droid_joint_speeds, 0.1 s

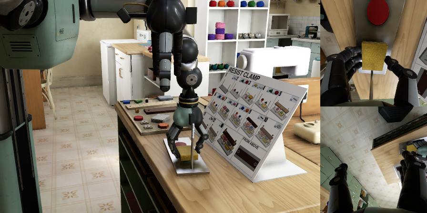R joints 150 56 -139 113 -83 29 46, 455 -372 342, 0 0 -100, 0 100 0, 126, tips 0 -75 145, 23 74 147, 0 74 147, -23 74 147. L joints 91 -8 -119 72 -62 10 3, 516 -77 47, 0 0 -100, 98 20 0, 52, tips 0 35 145, 23 -34 146, 0 -35 146, -23 -35 146. Torso joints 815. Base. Camera 471 -995 461, -4 96 -28, 100 5 0

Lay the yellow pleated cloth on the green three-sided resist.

[0.00, 0.00, 0.00, 0.00, 0.00, 0.00, 0.00, 0.00, 0.000, 0.000, 0.000, 0.000, 0.000, 0.000, 0.000, 0.000, 0.000, 0.000, 0.000, 0.000, 0.00, 0.03, 0.01, 0.05, 0.00, -0.02, 0.01, 0.71, 0.000, 0.000, 0.000, 0.000, 0.000, 0.000, 0.000, 0.000, 0.000, 0.000, 0.000, 0.000, 0.000, 0.000, 0.000, 0.00]
